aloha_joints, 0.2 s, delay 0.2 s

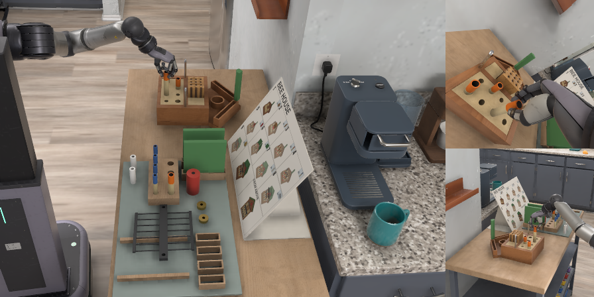R joints 58 5 -98 128 125 -81 -22, 164 -548 978, -1 -2 -100, -21 -98 3, 10, tips 13 28 104, 20 50 105, 5 50 105, -8 36 47. Torso joints 799. Base. Camera -1289 -403 1897, 74 -19 -65, -19 -98 6
[1.020, 0.093, -1.706, 2.240, 2.189, -1.414, -0.388, 0.12, 0.013, 0.028, 0.104, 0.020, 0.050, 0.105, 0.005, 0.050, 0.105, -0.008, 0.036, 0.047, 0.799, 0.000, 0.000, 0.000]

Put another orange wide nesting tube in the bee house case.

[0.996, 0.060, -1.639, 2.220, 2.235, -1.358, -0.367, 0.00, 0.014, 0.038, 0.101, 0.019, 0.045, 0.103, 0.005, 0.045, 0.103, -0.008, 0.036, 0.047, 0.799, 0.000, 0.000, 0.000]
